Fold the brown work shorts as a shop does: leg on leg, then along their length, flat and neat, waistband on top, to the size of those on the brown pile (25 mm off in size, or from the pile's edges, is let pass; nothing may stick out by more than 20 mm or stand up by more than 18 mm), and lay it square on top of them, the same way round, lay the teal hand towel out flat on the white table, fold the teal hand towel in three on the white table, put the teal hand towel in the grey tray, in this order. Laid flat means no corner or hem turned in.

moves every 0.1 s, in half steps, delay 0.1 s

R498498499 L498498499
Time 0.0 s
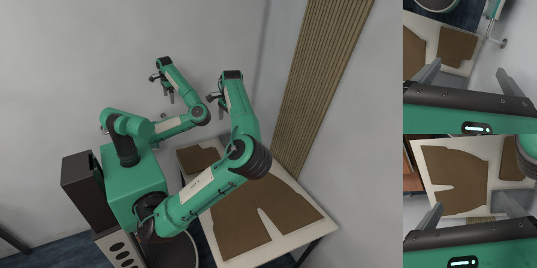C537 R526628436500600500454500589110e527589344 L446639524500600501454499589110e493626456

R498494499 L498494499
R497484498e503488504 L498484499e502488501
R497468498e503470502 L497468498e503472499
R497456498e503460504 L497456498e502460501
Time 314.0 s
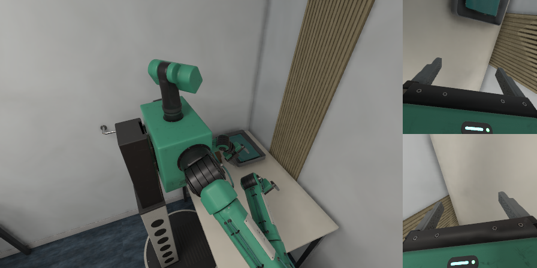C537 R582719403557579521425561473109e555681299 L557718471558579521574439527108e453725489

hold
hold
R495498504 L495500504
hold
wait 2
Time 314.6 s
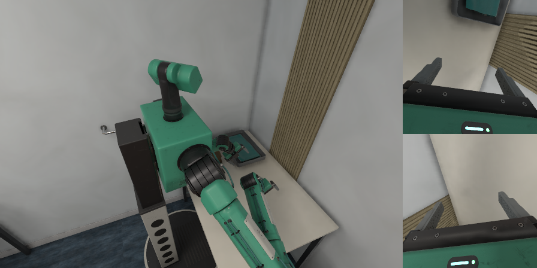C537 R582719403557579521425561473109e555681299 L556719471558579521574439527108e452725490

hold
hold
hold
hold
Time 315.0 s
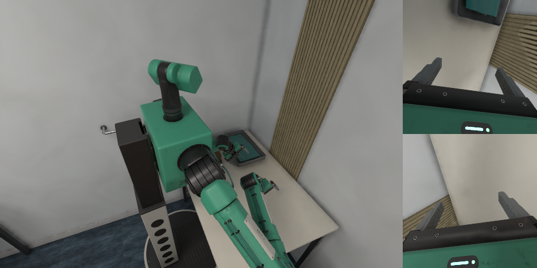C537 R582719403557579521425561473109e555681299 L556719471558579521574439527108e452725490

hold
hold
hold
hold
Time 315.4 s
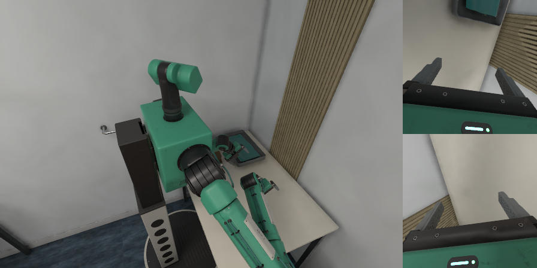C537 R582719403557579521425561473109e555681299 L556719471558579521574439527108e452725490

done
